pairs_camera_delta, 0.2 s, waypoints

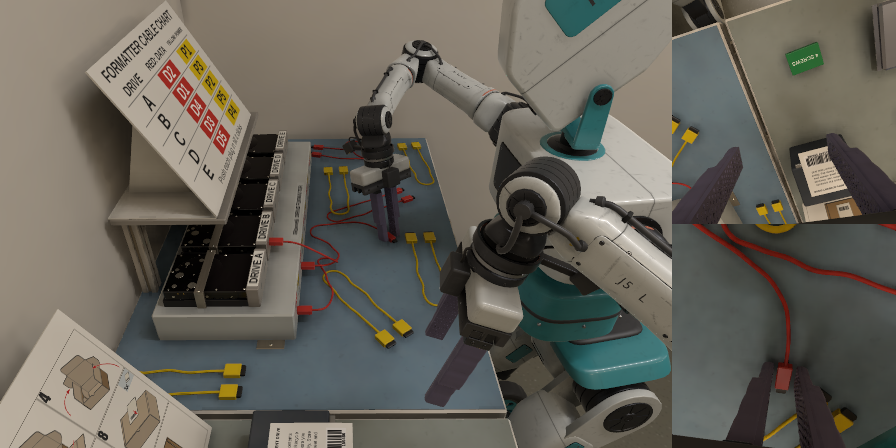R 119 20 1157, 16 90 41, 81 -36 46, 23. L 126 169 632, -24 76 61, -15 59 -79, 90. Base. Camera 722, -1 -80 -60

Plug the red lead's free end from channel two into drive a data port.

R: position x=+0 y=-3 z=-2 rotation rx=-0.1 ry=+0.4 rz=+0.4 grip=-23 | L: position x=+1 y=+0 z=+0 rotation rx=-0.1 ry=+0.3 rz=+0.1 | base forward=+0 left=+0 turn_left=+0.0
